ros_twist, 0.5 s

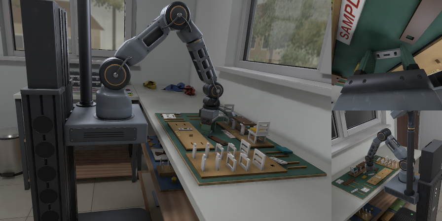R 479 23 25, 0 0 -100, -67 -75 0, 62. Base. Camera 49 -905 372, 23 94 -26, 97 -22 6

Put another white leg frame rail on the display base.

twist: {linear: {x: -0.024, y: -0.015, z: 0.039}, angular: {x: 0.00, y: 0.00, z: -0.24}}
gripper: {position: 0.052}
cmd_vel: {linear: {x: 0.000, y: 0.000}, angular: {z: 0.000}}
